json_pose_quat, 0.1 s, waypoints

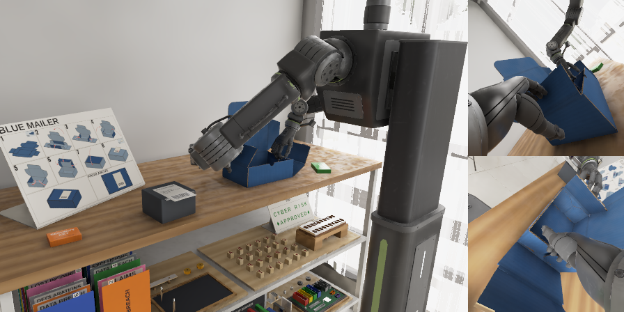R 474 -163 62, -2 -22 -98, 10 97 -22, 0, tips 54 80 67, 19 67 88, 4 71 93, -11 65 89, -26 58 77. L 483 111 93, 23 -63 -74, -25 70 -67, 70, tips 13 2 105, 17 -80 105, 3 -81 105, -11 -82 102, -23 -80 90. Base. Camera -535 965 487, 74 -62 -27, -64 -77 2
{"right": {"position": [0.474, -0.163, 0.062], "rotation": [0.003, -0.051, -0.993, 0.109], "gripper": 0.000, "thumb": [0.054, 0.080, 0.067], "index": [0.019, 0.067, 0.088], "middle": [0.004, 0.071, 0.093], "ring": [-0.011, 0.065, 0.089], "little": [-0.026, 0.058, 0.077]}, "left": {"position": [0.483, 0.111, 0.093], "rotation": [0.065, -0.160, 0.919, -0.355], "gripper": 0.070, "thumb": [0.013, 0.002, 0.105], "index": [0.017, -0.080, 0.105], "middle": [0.003, -0.081, 0.105], "ring": [-0.011, -0.082, 0.102], "little": [-0.023, -0.080, 0.090]}, "base": [0.000, 0.000, 0.000]}

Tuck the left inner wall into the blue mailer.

{"right": {"position": [0.474, -0.167, 0.052], "rotation": [0.009, -0.054, -0.991, 0.123], "index": [0.021, 0.071, 0.090], "middle": [0.005, 0.070, 0.093], "ring": [-0.013, 0.069, 0.091]}, "left": {"position": [0.485, 0.108, 0.091], "rotation": [0.065, -0.159, 0.919, -0.354], "gripper": 0.072, "index": [0.019, -0.083, 0.105], "ring": [-0.011, -0.081, 0.102], "little": [-0.023, -0.082, 0.089]}}
